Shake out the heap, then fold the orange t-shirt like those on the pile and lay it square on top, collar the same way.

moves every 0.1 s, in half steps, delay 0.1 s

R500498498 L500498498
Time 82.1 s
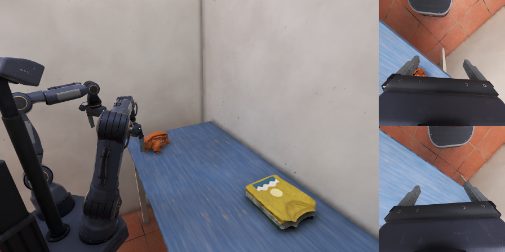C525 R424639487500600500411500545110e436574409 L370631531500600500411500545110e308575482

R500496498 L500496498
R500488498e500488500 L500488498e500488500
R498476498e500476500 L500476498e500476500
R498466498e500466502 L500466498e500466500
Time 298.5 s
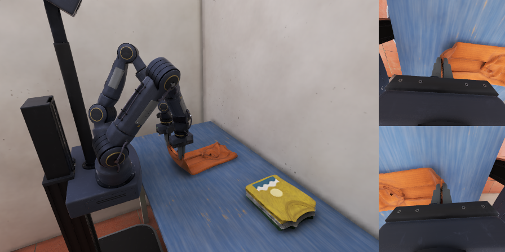C525 R486654488495600503412497452003e476540433 L467654523499600493588504548004e422532537

R540472522497500505500 L540472522497500505500
R540474524497500505500 L540474524497500505500
R540478522497500507500 L540478522497500507500
R533482519 L533482519
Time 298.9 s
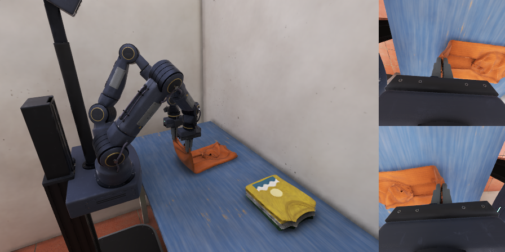C525 R495648494491600501413492452003e479543435 L476648528496600491587508548004e425534540

R524488512498500502500 L525490514498500502500
R511494506 L511494506
hold
L498498500500500500500
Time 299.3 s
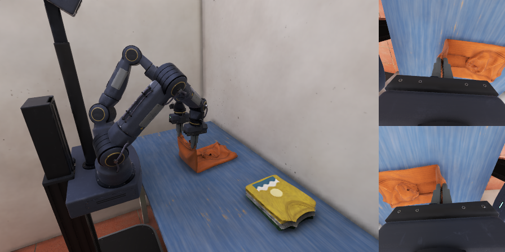C525 R500646496488599500413490452003e481545436 L480646531494599490587510548004e426535541

hold
hold
hold
hold
B503500500
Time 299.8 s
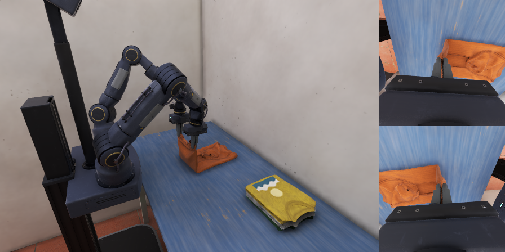C525 R500646496489599500413490452003e481545436 L480646531494599490587510548004e426535541

B513501500
B527503500
B540504501
B549505501
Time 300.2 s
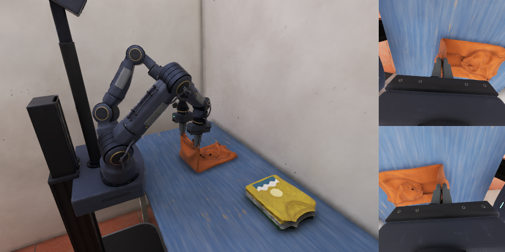C525 R509646501489599500413490452003e490545441 L489646536494599490587510548004e436535546

B550505501
B545505500
B533504500
B519502500
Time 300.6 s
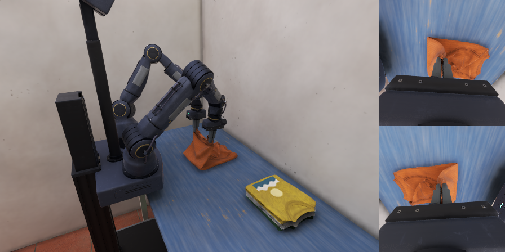C525 R526647511488599500413490452003e506544450 L507647546493599490587511548004e452535556

hold
R495496497
hold
hold
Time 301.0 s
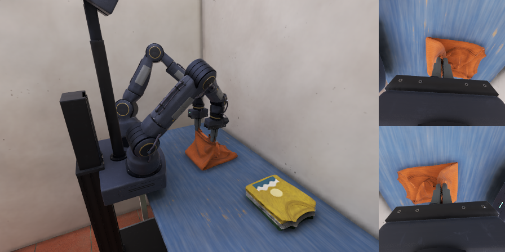C525 R526646511489599500413490452003e508544451 L507646546494599490587510548004e453535556

hold
hold
L498498498
hold
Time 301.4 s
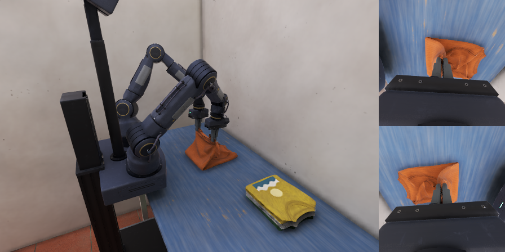C525 R527646511489599500413490452003e508545451 L507646546494599490587510548004e453535556

hold
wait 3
R507502503 L507502503
R515508508498500502500 L515508508498500502500
R526516512497500505500 L526516512497500505500
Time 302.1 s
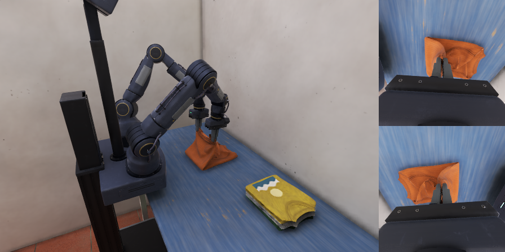C525 R529647512488599499413489452003e509546452 L509647547493599490587511548004e455537557

R533520515497500507500 L533520515497500507500
R533522515497502507500 L535522517497500505500
R533524515497500505500 L533522517499502504500
R531524515498500502500 L531524517499500504500
